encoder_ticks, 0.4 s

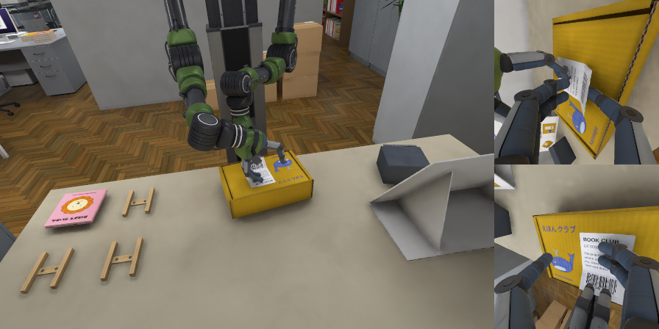R joints -8 33 50 67 -89 83, 618 21 107, -8 45 -89, 16 -88 -46, 68, tips 0 -45 146, 12 40 146, -12 40 146. L joints -36 10 90 -5 -95 45, 558 -21 105, 72 13 -68, -67 -12 -73, 24, tips 0 23 145, 12 -18 147, -12 -19 147. Torso joints 685. Base. Camera 1224 -75 595, -79 4 -61, 12 99 -8
1956,2424,2616,2812,1036,2987,68,0,-45,146,12,40,146,-12,40,146,1641,2166,3071,1988,964,2562,24,0,23,145,12,-18,147,-12,-19,147,685,0,0,2048

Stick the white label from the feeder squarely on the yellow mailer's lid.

1958,2431,2587,2821,1039,2967,79,0,-45,146,12,50,148,-12,51,147,1637,2162,3079,1989,958,2566,21,0,20,145,12,-18,147,-12,-20,147,685,0,0,2048
